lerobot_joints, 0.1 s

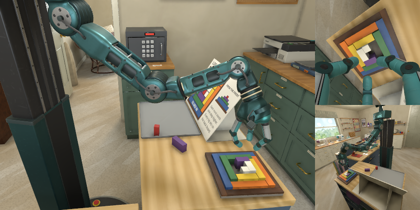R joints 1 46 70 -26 -82 -138, 665 -53 165, 7 2 -100, -70 71 -3, 39, tips 0 -27 152, 24 14 153, -24 14 152. Torso joints 752. Base. Camera 476 -660 589, -16 87 -46, 98 18 0
{"j1.pos": 0.8, "j2.pos": 45.6, "j3.pos": 69.9, "j4.pos": -26.1, "j5.pos": -82.0, "j6.pos": -138.2, "grip.pos": 26, "thumb_x.pos": 0.0, "thumb_y.pos": -27.3, "thumb_z.pos": 152.3, "index_x.pos": 24.1, "index_y.pos": 13.9, "index_z.pos": 152.8, "middle_x.pos": -24.1, "middle_y.pos": 13.9, "middle_z.pos": 152.3, "t1.pos": 751.7, "forward.pos": 0.0, "left.pos": 0.0, "turn_left.pos": 0.0}

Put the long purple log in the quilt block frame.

{"j1.pos": 0.6, "j2.pos": 45.8, "j3.pos": 70.6, "j4.pos": -26.9, "j5.pos": -83.4, "j6.pos": -137.4, "grip.pos": 27, "thumb_x.pos": 0.0, "thumb_y.pos": -29.2, "thumb_z.pos": 152.4, "index_x.pos": 25.5, "index_y.pos": 15.1, "index_z.pos": 152.8, "middle_x.pos": -25.7, "middle_y.pos": 14.6, "middle_z.pos": 152.3, "t1.pos": 751.6, "forward.pos": 0.0, "left.pos": 0.0, "turn_left.pos": 0.0}
